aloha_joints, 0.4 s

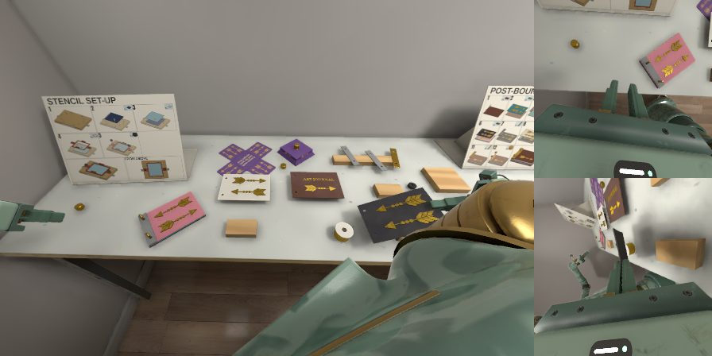R joints 97 137 -119 86 -55 99 -64, 115 -555 134, 64 63 -44, -25 -37 -90, 1. L joints 76 48 -66 93 -126 84 -28, 583 222 170, 34 -33 -88, -70 -71 0, 19. Torso joints 352. Base. Head -34 47. Camera 126 -45 538, 56 -38 -73, -57 -83 0
[1.324, 0.837, -1.147, 1.620, -2.198, 1.469, -0.488, 0.17, 1.695, 2.397, -2.086, 1.505, -0.959, 1.736, -1.120, 0.01, 0.352, 0.000, 0.000, 0.000, -0.600, 0.823]

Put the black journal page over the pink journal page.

[1.325, 0.837, -1.147, 1.620, -2.198, 1.470, -0.489, 0.17, 1.737, 2.347, -2.113, 1.780, -0.892, 1.483, -0.894, 0.00, 0.352, 0.000, 0.000, 0.000, -0.600, 0.823]
